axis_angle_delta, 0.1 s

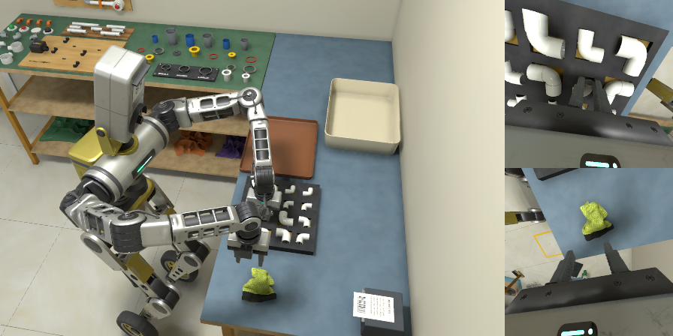R 533 -110 184, 0 0 -100, 97 26 0, 55. L 462 144 46, 0 0 -100, -97 -26 0, 17. Base. Camera 855 -704 1292, -31 61 -73, 90 44 -2

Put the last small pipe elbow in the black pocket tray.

left position: -0.1 0.1 -0.8; gripper: 0.0
base: 0.0 0.0 0.0
